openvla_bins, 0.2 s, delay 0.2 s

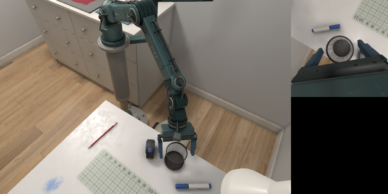R 119 213 718, 5 92 39, -100 7 -5, 110. Camera 789, -1 -63 -78

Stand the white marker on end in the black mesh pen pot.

128 130 129 128 128 128 255
